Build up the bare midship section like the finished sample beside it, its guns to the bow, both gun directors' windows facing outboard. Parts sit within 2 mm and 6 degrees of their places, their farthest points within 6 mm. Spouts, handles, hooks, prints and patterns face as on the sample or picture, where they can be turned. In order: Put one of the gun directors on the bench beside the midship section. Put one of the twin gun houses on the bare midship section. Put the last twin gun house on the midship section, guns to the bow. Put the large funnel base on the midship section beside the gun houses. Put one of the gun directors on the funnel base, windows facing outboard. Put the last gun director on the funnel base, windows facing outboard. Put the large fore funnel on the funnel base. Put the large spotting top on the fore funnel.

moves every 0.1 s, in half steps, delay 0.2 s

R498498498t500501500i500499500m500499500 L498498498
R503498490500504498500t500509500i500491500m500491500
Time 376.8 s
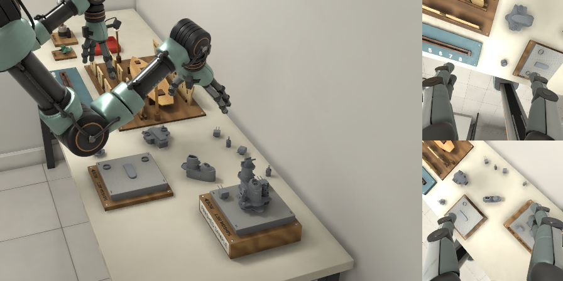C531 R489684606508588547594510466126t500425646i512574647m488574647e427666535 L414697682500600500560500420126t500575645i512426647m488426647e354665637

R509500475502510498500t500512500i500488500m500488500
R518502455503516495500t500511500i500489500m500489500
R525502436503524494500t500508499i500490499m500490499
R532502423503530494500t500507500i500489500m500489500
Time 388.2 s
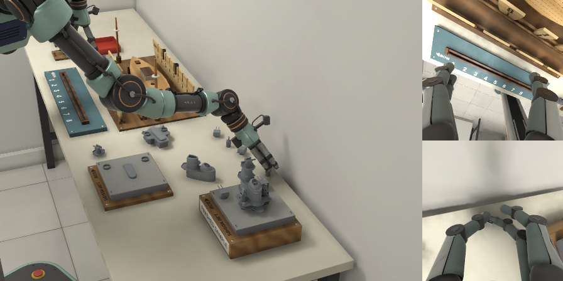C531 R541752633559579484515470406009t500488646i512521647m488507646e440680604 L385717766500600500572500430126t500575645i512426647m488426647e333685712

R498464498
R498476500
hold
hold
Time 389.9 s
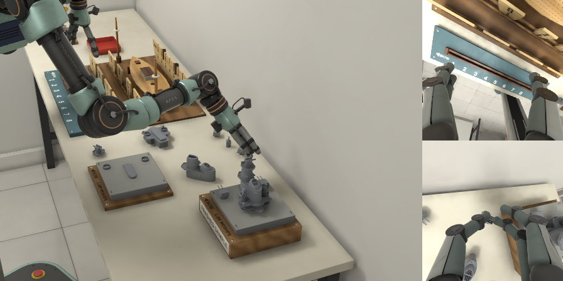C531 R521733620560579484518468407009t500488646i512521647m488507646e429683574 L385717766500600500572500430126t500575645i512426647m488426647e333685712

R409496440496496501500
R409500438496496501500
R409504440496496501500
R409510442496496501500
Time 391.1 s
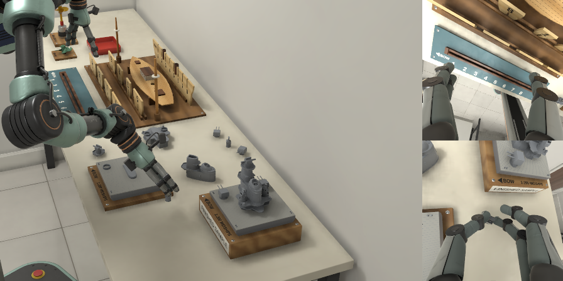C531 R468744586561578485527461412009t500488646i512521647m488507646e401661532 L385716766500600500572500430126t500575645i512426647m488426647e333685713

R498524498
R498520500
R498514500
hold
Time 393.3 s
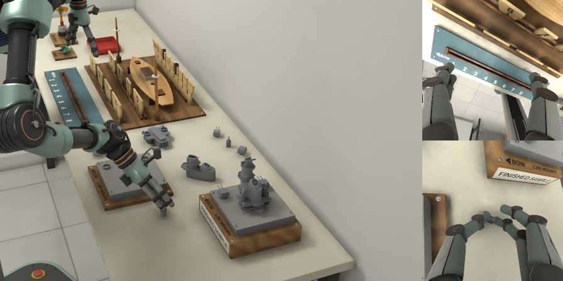C531 R467752585561578484528461412009t500488646i512521647m488507646e393667536 L385717766500600500572500430126t500575645i512426647m488426647e333685713

R498498498
Rt500502499m500501501
Rt500504499m500502501
Rt500505498m500502501
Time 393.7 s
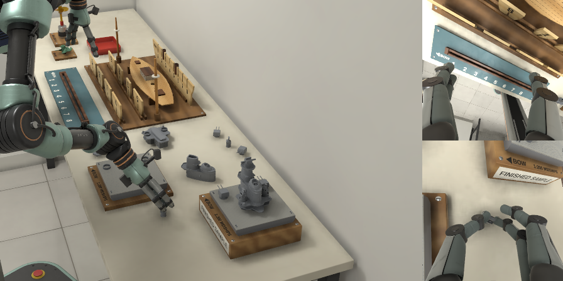C531 R466752585561578484528461412009t500488646i512521647m488507646e393667536 L385717766500600500572500430126t500575645i512426647m488426647e333685713

R498498500t500506498m500499499
Rt500506498m500495498
Rt500497499m500507499
Rt500491499m500508499
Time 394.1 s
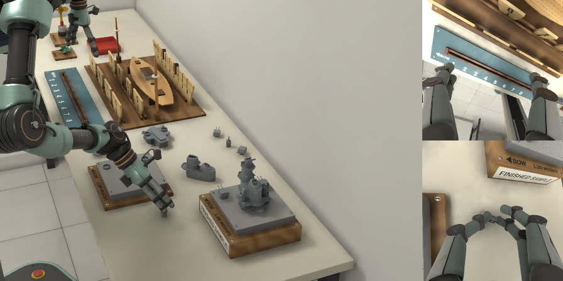C531 R467752585561578484528461412009t500490645i512521647m488512648e393667536 L385717766500600500572500430126t500575645i512426647m488426647e333685713

Rt500489499
Rt500490501m500507500
Rt500498501m500502500
Rt500502501
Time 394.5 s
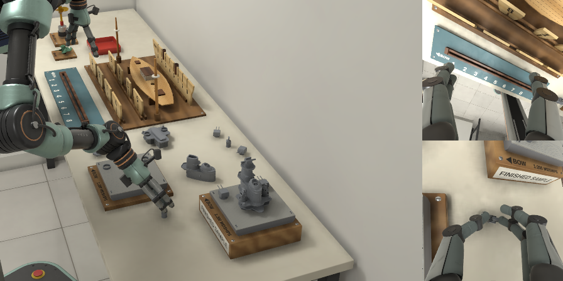C531 R467752585561578484528461412018t500484644i512521647m488518647e393667536 L385717766500600500572500430126t500575645i512426647m488426647e333685713

Rt500504501m500499500
hold
R498498498t500502500
hold
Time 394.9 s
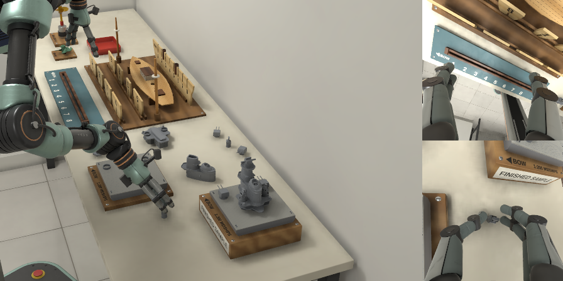C531 R467752585561578484528461412021t500483645i512521647m488520647e393667536 L385717766500600500572500430126t500575645i512426647m488426647e333685713

hold
R498480500t500496500i500498500m500499500
R498462500t500487500i500506500m500507500
R501450506500498498500t500484500i500510500m500511500
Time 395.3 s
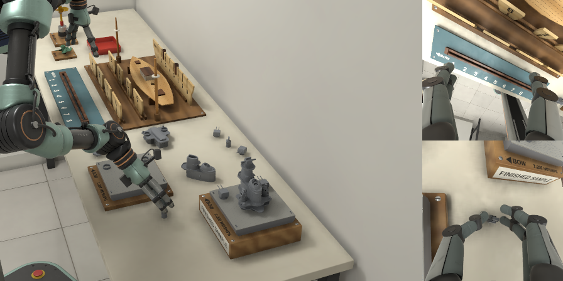C531 R466751585561578484528461412020t500484645i512521647m488520647e394666535 L385717766500600500572500430126t500575645i512426647m488426647e333685713

R504446514502494498500
R511454533502486500500
R517470552502480502500
R522476572504472501500
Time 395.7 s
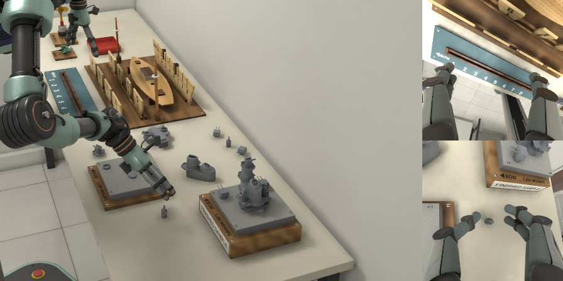C531 R468741589562578488532461414044t500469645i512530647m488530647e403659531 L385717766500600500572500430126t500575645i512426647m488426647e333685713

R526478583506466499500
R528480587506464499500
R531482589506464501500
R530484587506464501500
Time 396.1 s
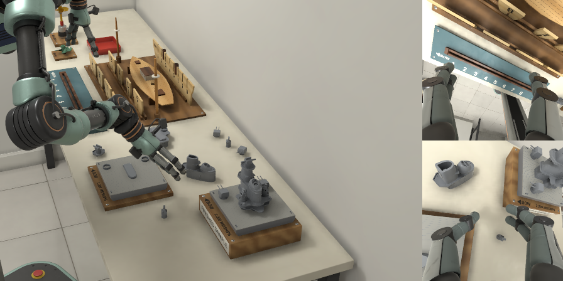C531 R474736606562578506552464422046t500468645i512531647m488531647e406664535 L385717766500600500572500430126t500575645i512426647m488426647e333685713

R528486587504464501500
R531488589505462503500
R528490587505464503500
R531490589505462503500
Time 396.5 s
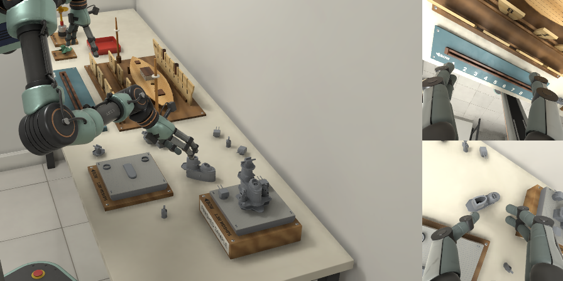C531 R480734624558578522569467436046t500468645i512531647m488531647e409670541 L385717766500600500572500430126t500575645i512426647m488426647e333685712

R530492587505464503500
R530494587505464503500
R531494589505462503500
R531494589505464503500
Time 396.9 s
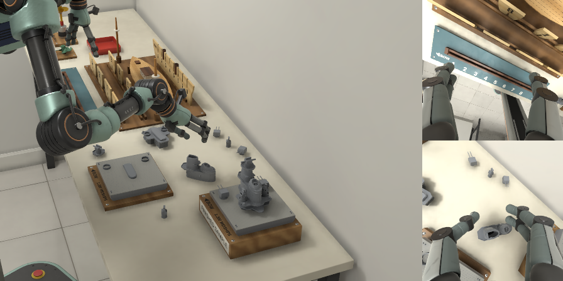C531 R488733646545579541587472459046t500468645i512531647m488531647e415681557 L385717766500600500572500430126t500575645i512426647m488426647e333685712

R531496589505464503500
R531500589503462504500
R531502589503462504500
R531502589503464504500
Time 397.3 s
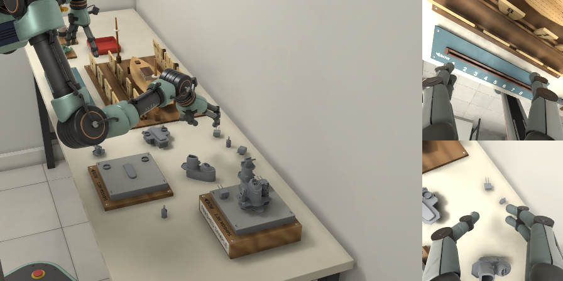C531 R495732666529579554596476484046t500468645i512531647m488531647e423687576 L385717766500600500572500430126t500575645i512426647m488426647e333685712

R530504583501466504500
R524508571500470502500
R518512554502478502500
R510520531500486502500
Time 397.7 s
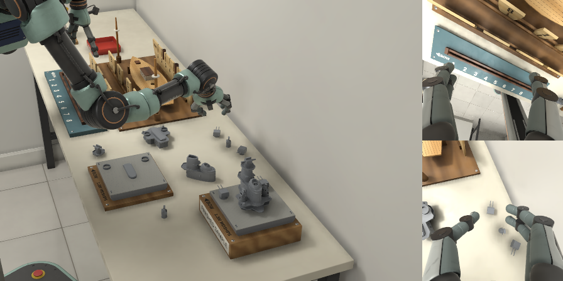C531 R501734685512579560597479508046t500468645i512531647m488531647e432685598 L385717766500600500572500430126t500575645i512426647m488426647e333685712

R504528512500494500500
R498530502
R498524500
R498512498
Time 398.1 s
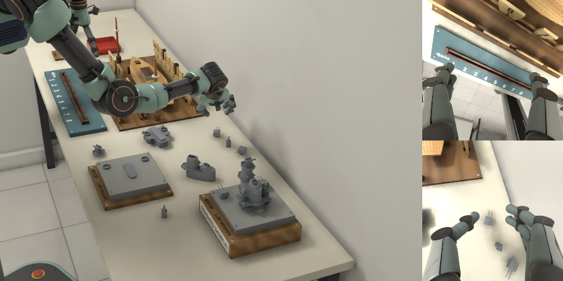C531 R503740690507578562597480514046t500468645i512531647m488531647e435683606 L385717766500600500572500430126t500575645i512426647m488426647e333685712

hold
hold
hold
hold
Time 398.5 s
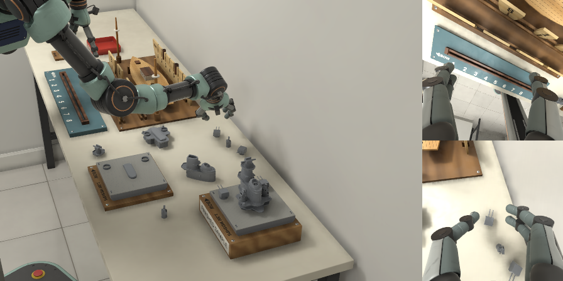C531 R502742690508578562597479514046t500468645i512531647m488531647e435684606 L385717766500600500572500430126t500575645i512426647m488426647e333685712

hold
R500514498500498500500t500502500i500498500m500498500
R501532496t500508498i500493498m500493498
R502546498500498500500t500502499i500498499m500497499
R500552498t500509498i500493499m500492498
R498544498t500498501i500501501m500501501
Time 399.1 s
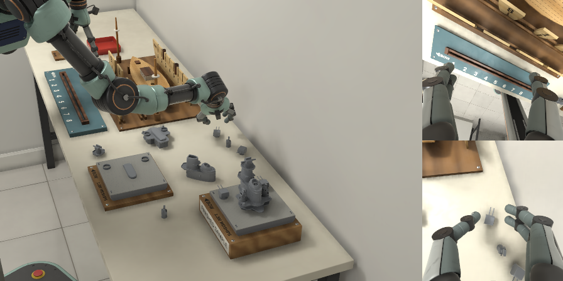C531 R503748689507579562597480516037t500473644i512527646m488527646e436683608 L385717766500600500572500430126t500575645i512426647m488426647e333685712

R496528499t500504500i500497500m500497500
R498510498t500497502i500502501m500503501
Rt500498501
hold
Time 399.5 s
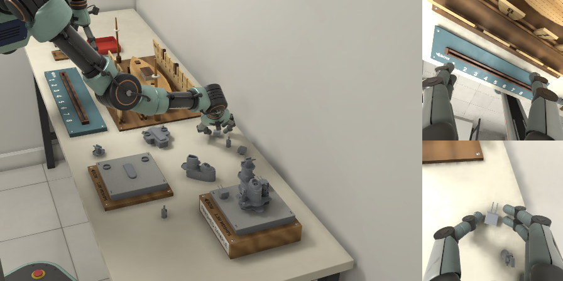C531 R503756689507578562597479516034t500474645i512525646m488525646e437681611 L385717766500600500572500430126t500575645i512426647m488426647e333685712

hold
Rt500512500m500490501
Rm500490501
Rm500490500
Rm500492499
Rt500502500m500493499
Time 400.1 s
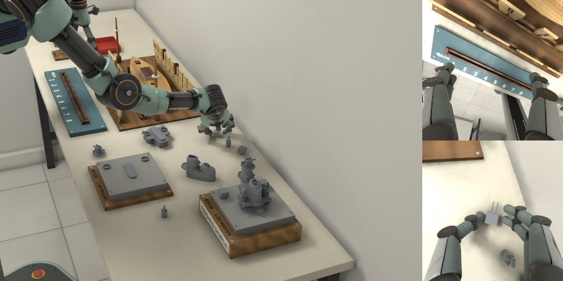C531 R503756689507579562597479516025t500481646i512527647m488520648e437681611 L385717766500600500572500430126t500575645i512426647m488426647e333685712

Rt500503499m500489498
Rt500505499m500487497
Rt500507498m500486496
Rt500509497m500484494
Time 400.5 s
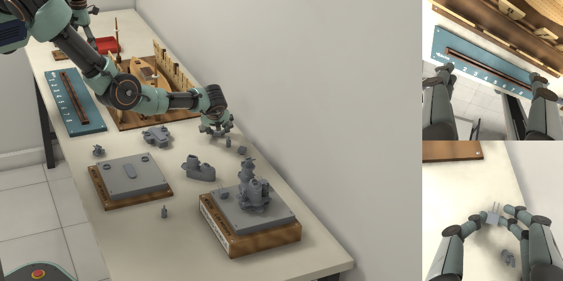C531 R503755689507579562597479516022t500482646i512527647m488515648e437681611 L385717766500600500572500430126t500575645i512426647m488426647e333685712

Rt500511496m500484493
Rt500513495
hold
R498496500
